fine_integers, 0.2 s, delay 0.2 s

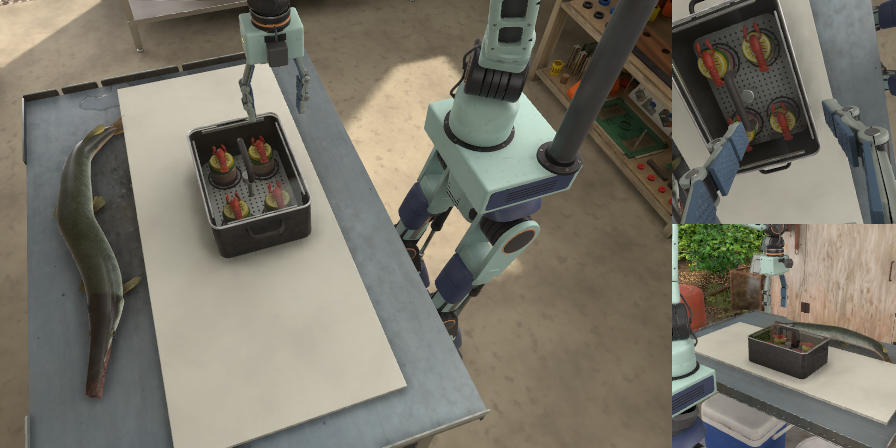R 448 -71 272, 2 -2 -100, -100 5 -2, 80. Base. Camera 609 697 957, -21 -56 -81, -94 33 1
44787,-7080,27183,-21573,22753,-439,8036,0,0,0

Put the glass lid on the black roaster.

42739,-6734,27849,-21612,22751,162,8037,-3,-11,-1
